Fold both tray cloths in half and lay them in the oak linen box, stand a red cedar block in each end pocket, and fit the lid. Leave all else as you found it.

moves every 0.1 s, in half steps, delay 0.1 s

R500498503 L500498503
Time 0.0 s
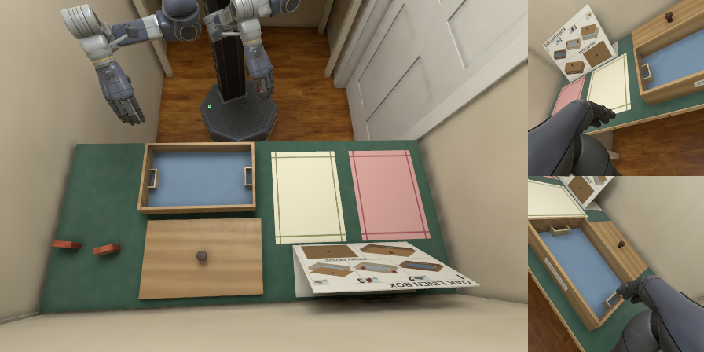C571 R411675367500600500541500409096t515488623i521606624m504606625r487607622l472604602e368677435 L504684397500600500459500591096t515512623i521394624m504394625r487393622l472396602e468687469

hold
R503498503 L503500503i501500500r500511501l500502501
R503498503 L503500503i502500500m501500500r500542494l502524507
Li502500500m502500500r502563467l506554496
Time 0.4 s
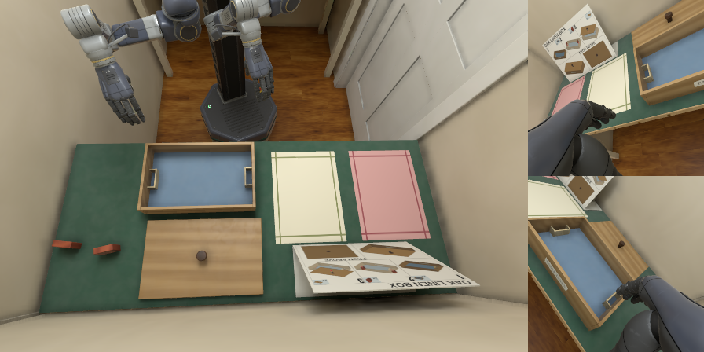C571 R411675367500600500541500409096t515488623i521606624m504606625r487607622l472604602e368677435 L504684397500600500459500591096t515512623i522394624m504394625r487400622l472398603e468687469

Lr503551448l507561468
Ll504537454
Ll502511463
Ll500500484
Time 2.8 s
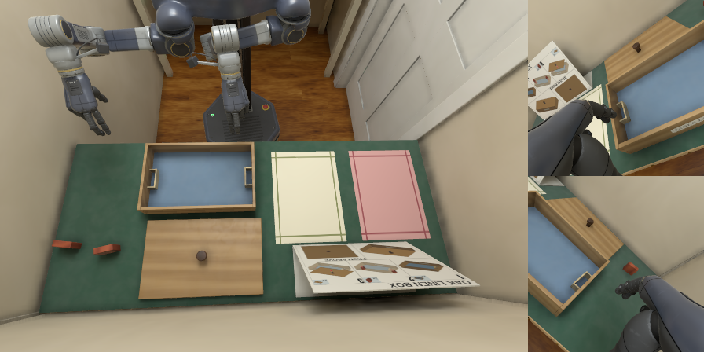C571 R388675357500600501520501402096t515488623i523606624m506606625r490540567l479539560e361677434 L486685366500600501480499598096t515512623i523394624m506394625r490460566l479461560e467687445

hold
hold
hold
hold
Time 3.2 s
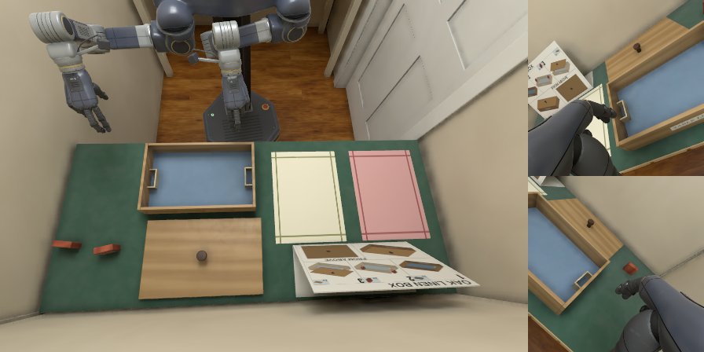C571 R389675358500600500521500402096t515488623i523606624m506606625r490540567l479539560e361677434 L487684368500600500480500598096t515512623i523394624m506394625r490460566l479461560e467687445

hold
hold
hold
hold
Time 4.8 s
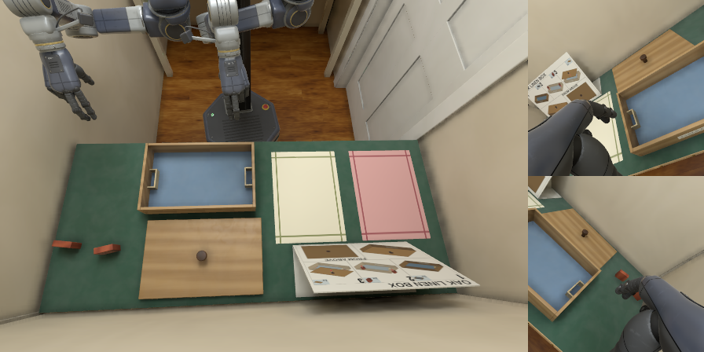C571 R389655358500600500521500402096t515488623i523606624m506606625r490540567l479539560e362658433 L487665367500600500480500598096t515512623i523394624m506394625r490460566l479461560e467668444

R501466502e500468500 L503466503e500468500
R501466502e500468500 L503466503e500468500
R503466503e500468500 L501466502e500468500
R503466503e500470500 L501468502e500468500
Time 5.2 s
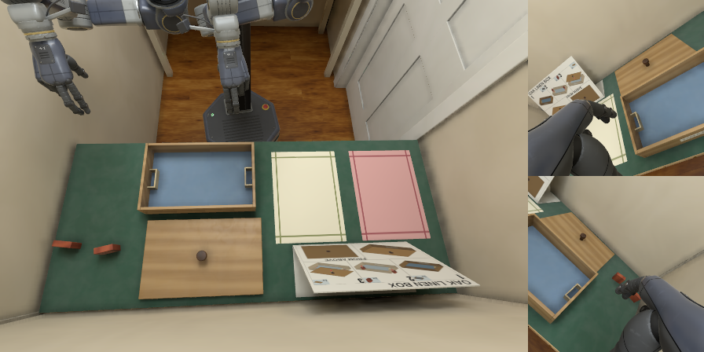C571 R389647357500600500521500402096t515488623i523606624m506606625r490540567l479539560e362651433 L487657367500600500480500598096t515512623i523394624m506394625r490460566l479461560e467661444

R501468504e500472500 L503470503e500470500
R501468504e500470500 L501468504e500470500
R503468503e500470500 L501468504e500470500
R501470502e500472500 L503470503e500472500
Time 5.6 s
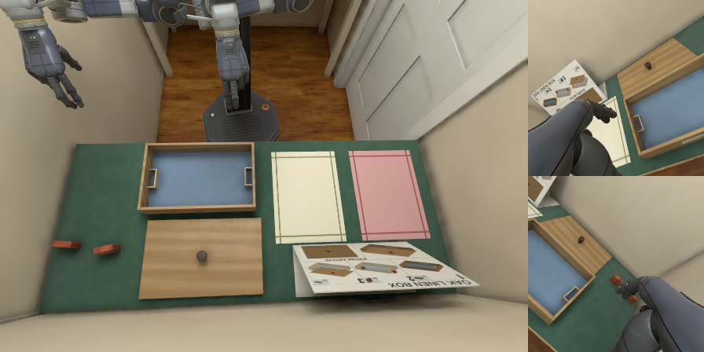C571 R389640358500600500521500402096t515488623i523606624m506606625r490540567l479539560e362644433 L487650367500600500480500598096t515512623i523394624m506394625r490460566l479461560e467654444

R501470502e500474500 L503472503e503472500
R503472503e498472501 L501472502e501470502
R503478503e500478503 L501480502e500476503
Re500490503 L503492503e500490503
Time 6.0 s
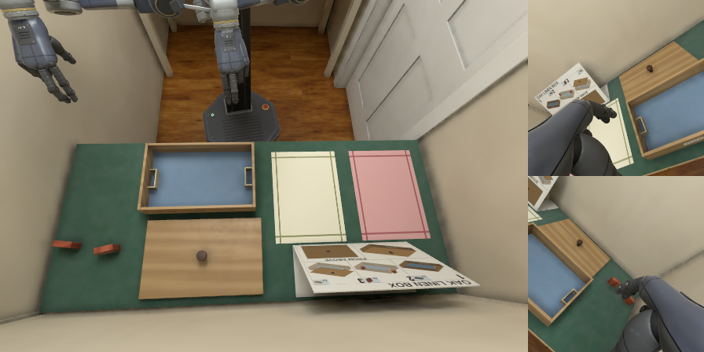C571 R389634357500600500521500402096t515488623i523606624m506606625r490540567l479539560e361637433 L487644367500600500480500598096t515512623i523394624m506394625r490460566l479461560e467647445

hold
hold
hold
hold
hold
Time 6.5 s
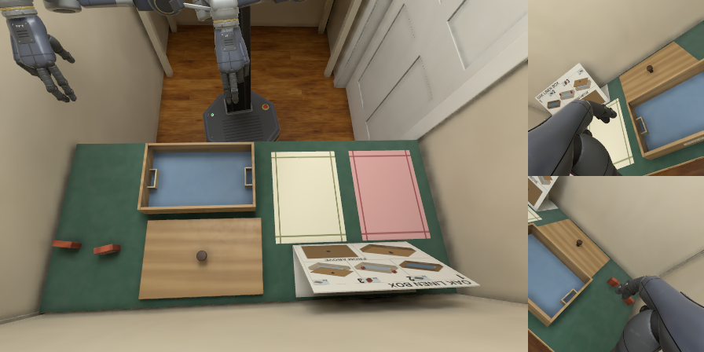C571 R389634357500600500521500402096t515488623i523606624m506606625r490540567l479539560e361636434 L487644367500600500480500598096t515512623i523394624m506394625r490460566l479461560e467646445

L504498502
L509500495
L515502487497498500500e509514476
L524506479e514526467
L534510473497498500500e517524461
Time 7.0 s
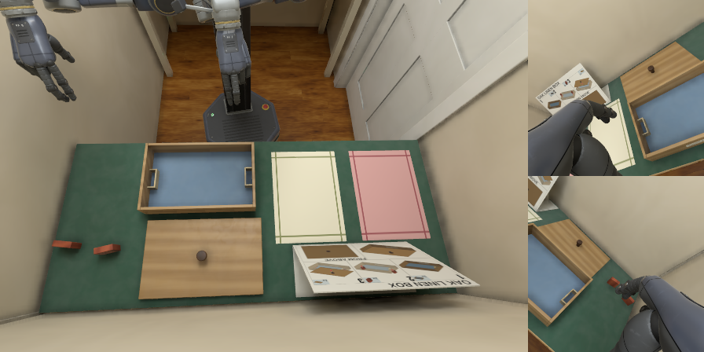C571 R389634358500600500521500402096t515488623i523606624m506606625r490540567l479539560e361636434 L488644365500600499479501598096t515512623i523394624m506394625r490460566l479461560e468647443

L543510468494498500500e525530452
L551514464493498498500e532536445
L558518460495498497500e541540440
L567522458495500497500e550546438
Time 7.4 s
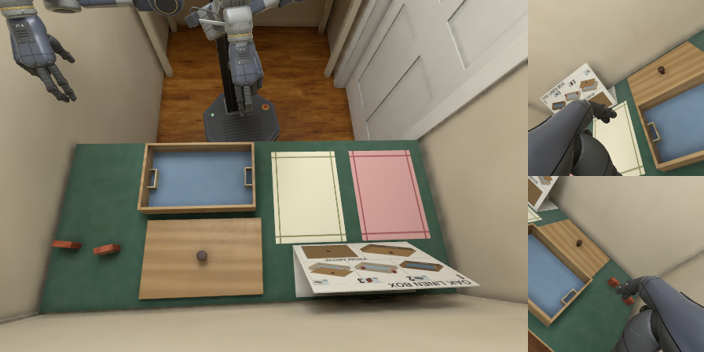C571 R389634357500600500521500402096t515488623i523606624m506606625r490540567l479539560e361636433 L497647358501600496477504597096t515512623i523394624m506394625r490460566l479461560e473654432

L578526459495500497500e560548437
L585530460496500495500e569552440
L592534465498500494500e578552443
L597538471498502494500e587554451
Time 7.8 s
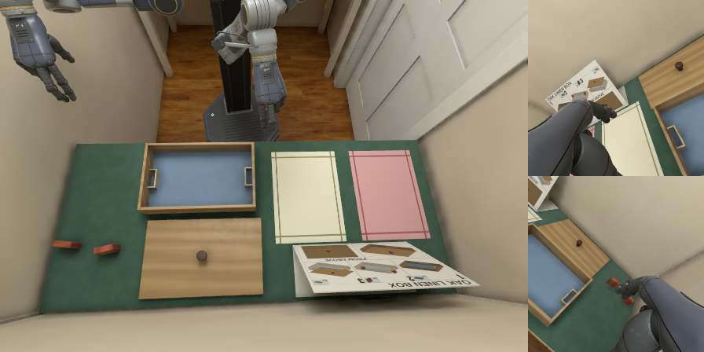C571 R389634357500600500521500402096t515488623i523606624m506606625r490540567l479539560e361636434 L514653348505600493477508597096t515512623i523394624m506394625r490460566l479461560e486664418

L601542478499504496500e595558460
L603548487502504496500e598554470
L604552494503504495500e598552481
L602556504505506496500e597552492
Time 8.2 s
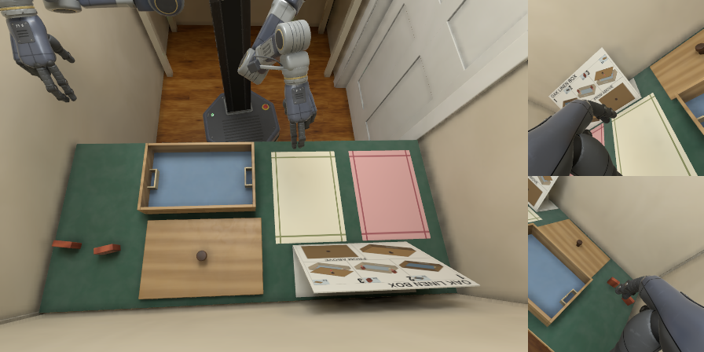C571 R389634357500600500521500402096t515488623i523606624m506606625r490540567l479539560e361636434 L536663342509599493480509598096t515512623i523394624m506394625r490460566l479461560e507676409

L598558515507506499500e596550504
L592558523508506501500e593546515
L584558530507508502500e584542523
L577556536507508505500e574540531
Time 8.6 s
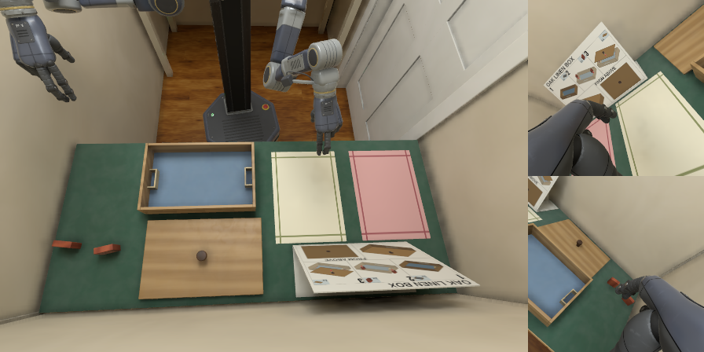C571 R389634357500600500521500402096t515488623i523606624m506606625r490540567l479539560e361636434 L560677346510599499486503599096t515512623i523394624m506394625r490460566l479461560e533690411

L567554540507506505500e567536534
L558550542507506505500e557532538
L548546543507506508500e546526537
L538540541505504509500e539522535
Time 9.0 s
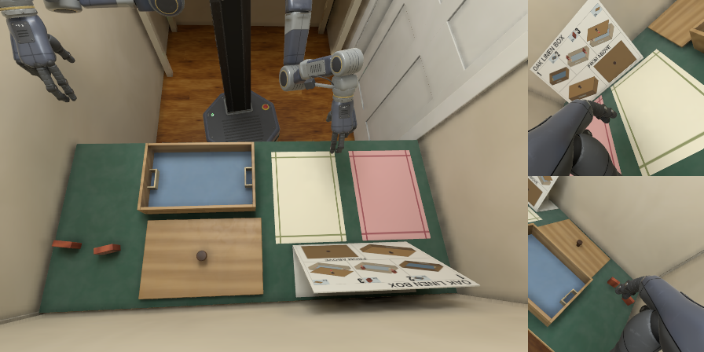C571 R389634357500600500521500402096t515488623i523606624m506606625r490540567l479539560e361636434 L573688353508600503490498600096t515512623i523394624m506394625r490460566l479461560e543696418

L532534536504504507500e530520532
L526526533502504506500e524514527
L518520527502504506500e517510522
L513516521e512508516
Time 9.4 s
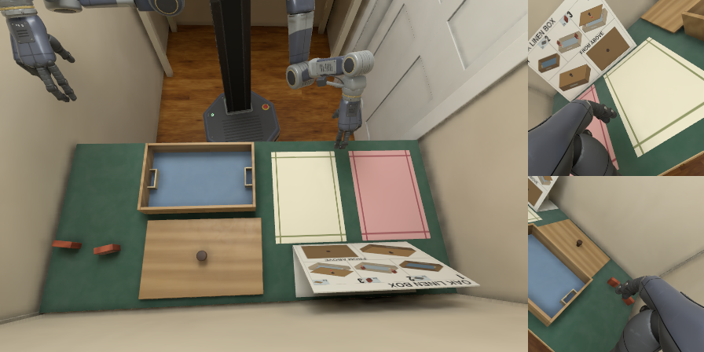C571 R389634357500600500521500402096t515488623i523606624m506606625r490540567l479539560e361636434 L579696361502600506494494600096t515512623i523394624m506394625r490460566l479461560e550700425

L509510513500500503500
hold
hold
hold
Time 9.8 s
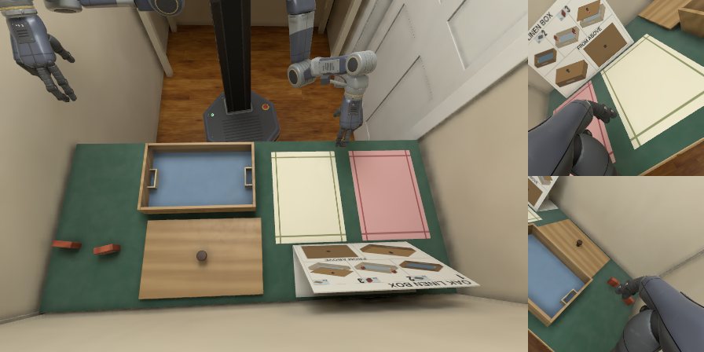C571 R389634357500600500521500402096t515488623i523606624m506606625r490540567l479539560e361636434 L581698364500600507495493600096t515512623i523394624m506394625r490460566l479461560e552701428

hold
hold
L501498504
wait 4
R504500499
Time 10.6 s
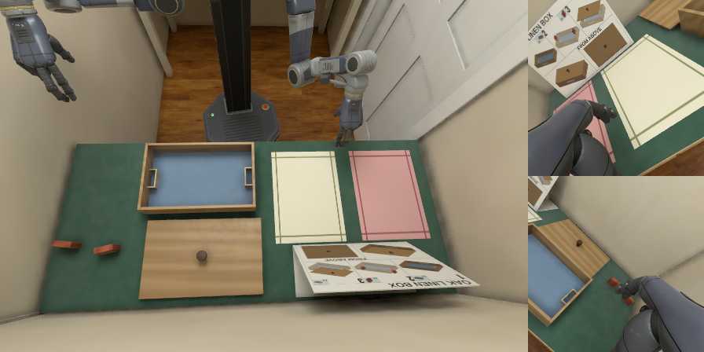C571 R389634357500600500521500402096t515488623i523606624m506606625r490540567l479539560e361636434 L581698364500600507495493600096t515512623i523394624m506394625r490460566l479461560e552701428

R511502491e503506479
R515504484499500498500e503512473
R520508477e506514468
R528510471500502497500e510516454
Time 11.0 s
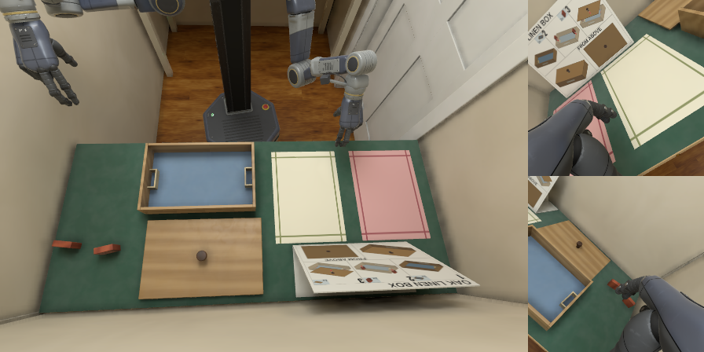C571 R391635354501600500521500402096t515488623i523606624m506606625r490540567l479539560e362637430 L581698364500600507495493600096t515512623i523394624m506394625r490460566l479461560e552701428

R535512464500502497500e514520446
R541514459499500496500e518524442
R548516455499500496500e524528436
R556522451499502496500e532528430
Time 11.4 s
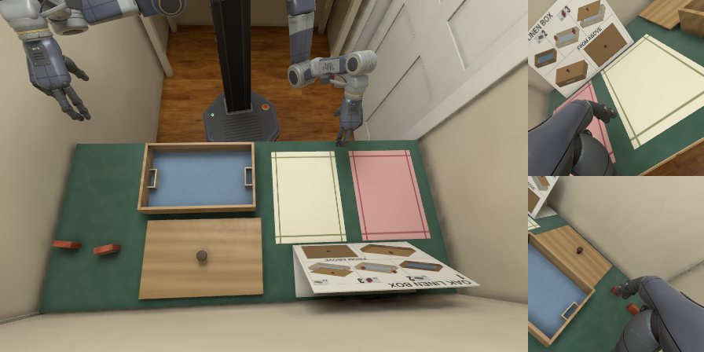C571 R399638345504600500520499402096t515488623i523606624m506606625r490540567l479539560e365642419 L581698364500600507495493600096t515512623i523394624m506394625r490460566l479461560e552702427

R566526451500502494500e539532426
R574528451500502494500e548536424
R584530450500504494500e556538424
R594534453502504496500e564542428
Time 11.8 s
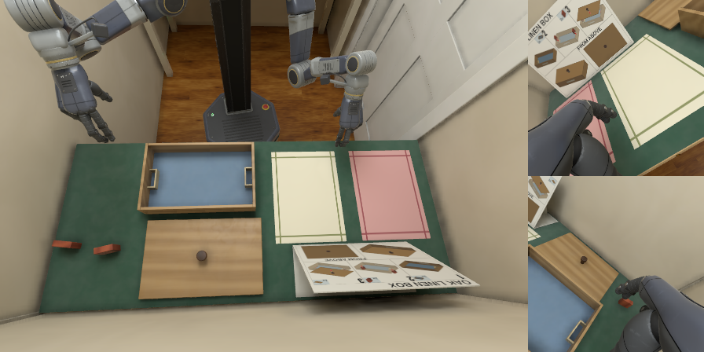C571 R414644334508600501518499402096t515488623i523606624m506606625r490540567l479539560e373649404 L581698364500600507495493600096t515512623i523394624m506394625r490460566l479461560e552701428

R602538459503504495500e576542429
R610540465503504495500e584544435
R617544470505504496500e590544442
R623546480505504496500e595542451
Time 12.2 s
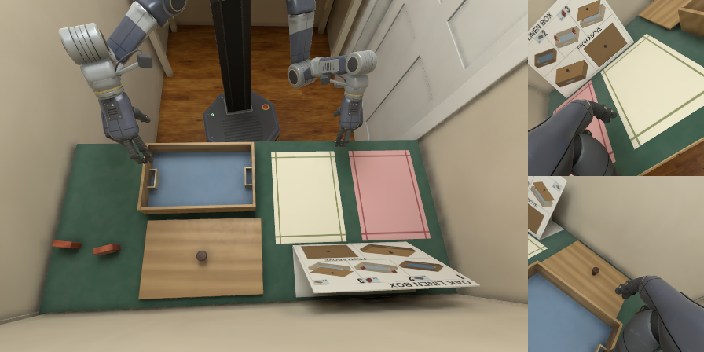C571 R438653324512599504515502401096t515488623i523606624m506606625r490540567l479539560e390659388 L581698364500600507495493600096t515512623i523394624m506394625r490460566l479461560e552701428

R627550490506504498500e599544461
R629552502506504498500e603544472
R627552511504504499500e603544482
R625552521504504502500e603542493
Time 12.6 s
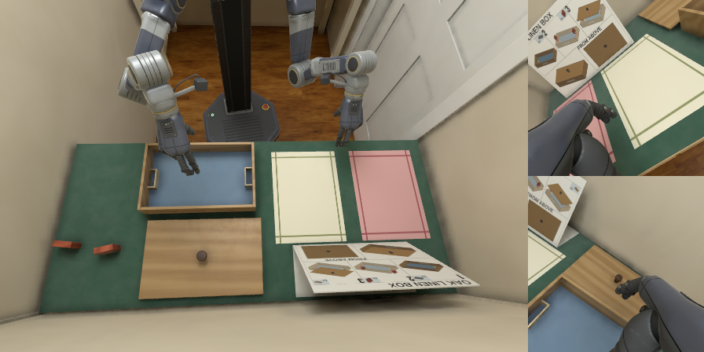C571 R466665323514599508512507401096t515488623i523606624m506606625r490540567l479539560e412668380 L581698364500600507495493600096t515512623i523394624m506394625r490460566l479461560e552701428

R623554531504504502500e600540503
R618552541503504503500e596538512
R609552548503502503500e588536519
R600550554501502504500e580534525
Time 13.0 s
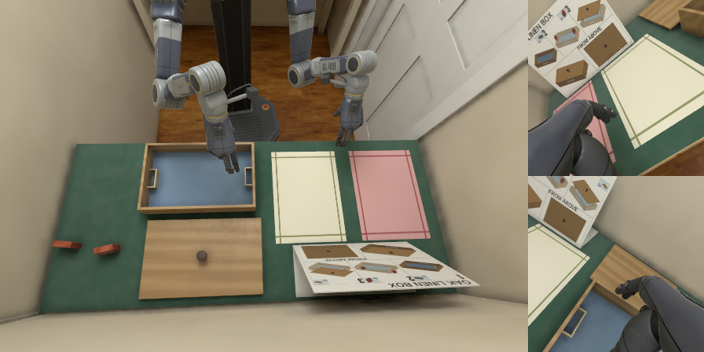C571 R493677330512599511509510401096t515488623i523606624m506606625r490540567l479539560e434677380 L581698364500600507495493600096t515512623i523394624m506394625r490460566l479461560e552701428

R590546557500504506500e574530531
R581542559500502506500e567528534
R571540560500502506500e557526535
R561538561498502504500e547524536
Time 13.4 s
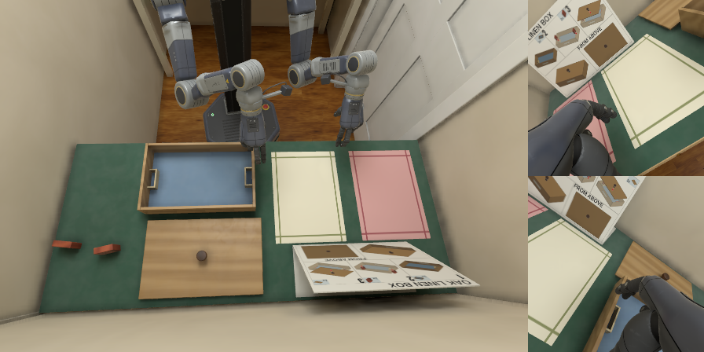C571 R513688343508599511507511401096t515488623i523606624m506606625r490540567l479539560e451684387 L581698364500600507495493600096t515512623i523394624m506394625r490460566l479461560e552701428

R551534556498502504500e540522537
R542528551498500504500e535518534 L498498501
R535522546497500503500e528514529
R527520540497500503500e521512524
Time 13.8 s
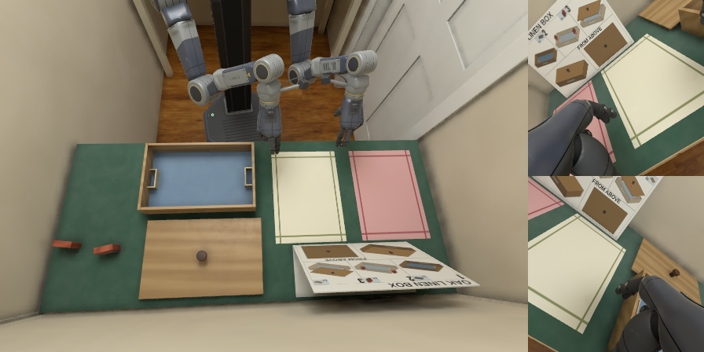C571 R524695355505599509505509401096t515488623i523606624m506606625r490540567l479539560e460689395 L581698364500600507495493600096t515512623i523394624m506394625r490460566l479461560e552701428

R520516533497500503500e514510519
R513510524e510506515
R506506516498500501500e508504509
R502502509
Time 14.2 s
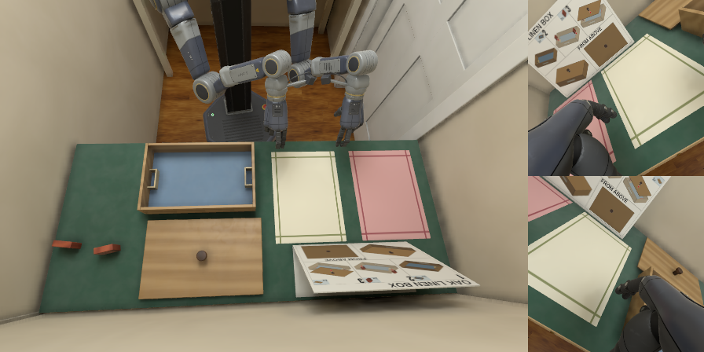C571 R528698361503600508505507400096t515488623i523606624m506606625r490540567l479539560e464691400 L582698364500600507495493600096t515512623i523394624m506394625r490460566l479461560e552701428

hold
hold
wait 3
R494498502
hold
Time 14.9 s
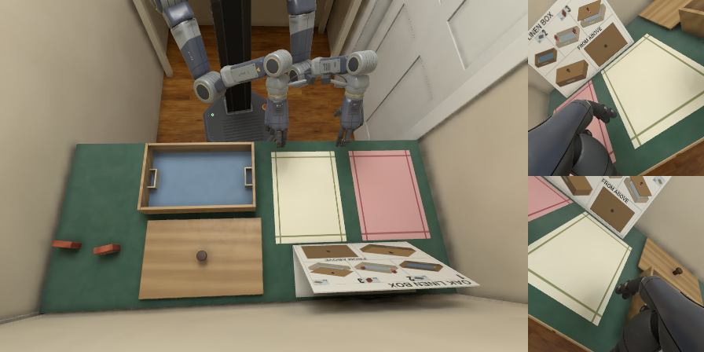C571 R528698362503600507505507400096t515488623i523606624m506606625r490540567l479539560e464692400 L582698364500600507495493600096t515512623i523394624m506394625r490460566l479461560e552701428

hold
hold
R499508498t500508501i500489501m500492500 L497510497t500492501i501511501m500508500
R499520493t500512501i500485501m500488500 L498520494t500488501i501515501m500512500
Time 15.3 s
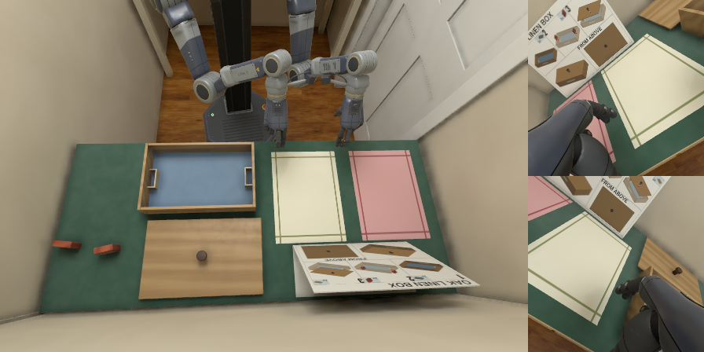C571 R528698362503600507505507400096t515488623i523606624m506606625r490540567l479539560e464692400 L581698364500600507495493600096t515512623i523394624m506394625r490460566l479461560e552701428

R498524491t500512501i501487500m500488500 L498524491t500488501i500513500m500512500
R498524491t500512500i501489500m500488500 L498522491t500488500i500511500m500512500
R499522493t500513500i500488500m500488500 L498522491t500487500i500512500m500512500
R499524493t500513500i500487500m500488500 L499524493t500487500i500513500m500512500
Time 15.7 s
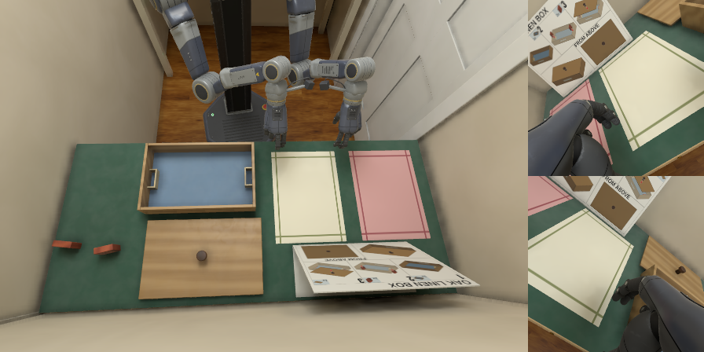C571 R528703360503600507505507400074t515502624i524589625m506592625r490540567l479539560e462694401 L581703362500600507495493600074t515498624i524411625m506408625r490460566l479461560e551703430

R498524491t500512500i500488500m500488500 L499524493t500488500i500512500m500512500
R498522491t500511500i500489500m500488500 L498522491t500489500i500511500m500512500
R498522491t500510500i500495500m500489500 L498522491t500490500i500505500m500511500
R498524491t500504500i500496500m500495500 L498522491502500499500t500496500i500504500m500505500
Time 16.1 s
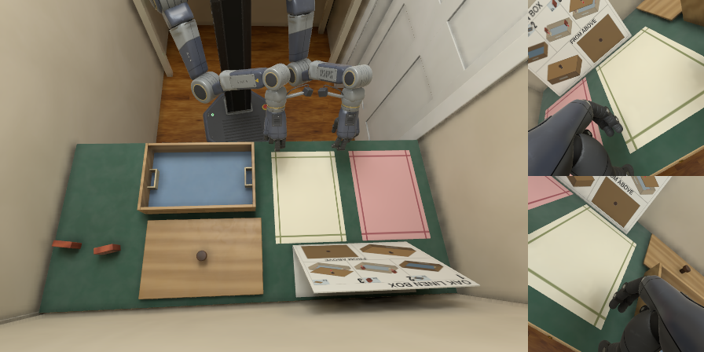C571 R528709358503600507505507400043t515517624i524573625m506577625r490540567l479539560e461695402 L582709360499600507495493600043t515483624i524427625m506424625r490460566l479461560e550704432

R498524491t500503500m500496500 L496524493t500497500m500503500
R499522493 L498522491
R499522493t501509498i499495499m500494498r500500498l500501498 L499522493t501491498i499505499m500506498r500500498l500500498
R499524493t500503500i500499500m500498500r500500499l500500499 L499522493t500497500i500501500m500502500r500500499l501500500
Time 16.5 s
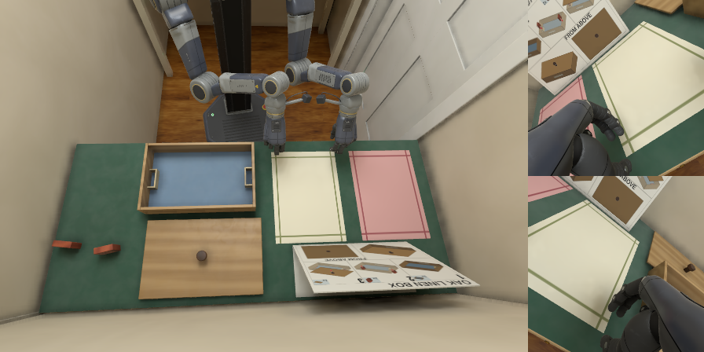C571 R528714355503600507505507400032t515523624i524569625m506570625r490540567l479539560e459697404 L582715358500600508495492600032t515478624i524431625m506430625r490460566l479461560e549705433

R499524493t499500500i500501500m500501500 L498524491t499500500i500499500m501500500
R499524493t499497501l500500501 L496524493t499503501r500500501l500500501
R499522493 L498522494
R498524494t500499500 L499524496t500501500m500499500
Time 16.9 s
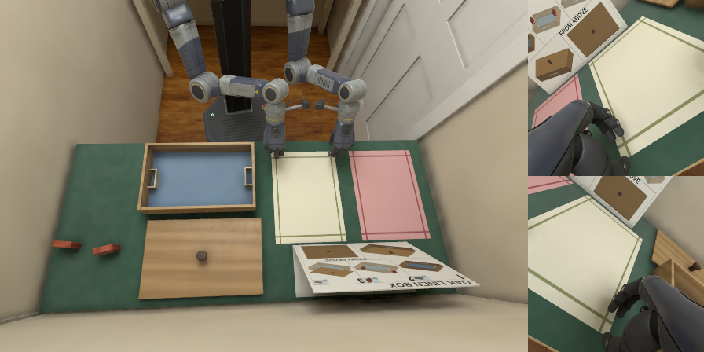C571 R528720353503600507505507400029t515525624i524569625m506569625r490540566l479539559e458698405 L582720356500600508495492600029t515475624i524431625m507431625r490460566l479461559e548705434

R497526497 L499526496
R499528498 L497528497
R499528498 L497528500
R498526501 L498526501
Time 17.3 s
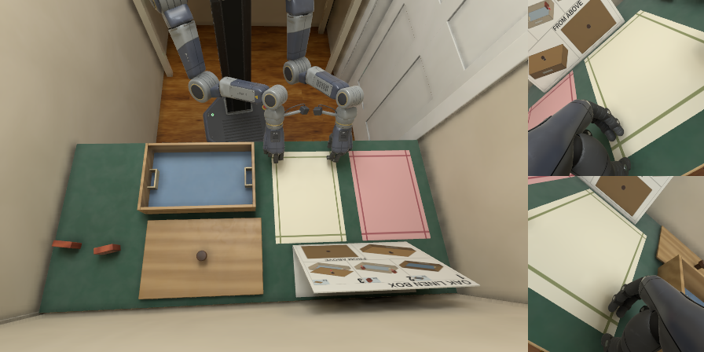C571 R528726352503600507505507400030t515524624i524569625m506569625r490540566l478539560e457699406 L581726355500600508495492600030t515476624i524431625m507431625r490460566l478461560e547706436

R497516503 L498514501
hold
Li500498501
hold
